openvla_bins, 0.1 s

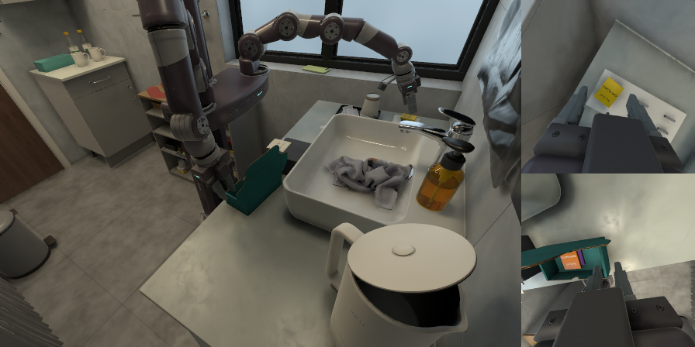R -96 49 684, 26 69 68, -60 67 -45, 24. L 624 -284 1022, 46 72 51, -19 65 -74, 73. Base. Camera 559, -7 -76 -64

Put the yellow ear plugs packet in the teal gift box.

128 128 128 128 128 128 65 129 136 133 128 128 128 198 128 128 128
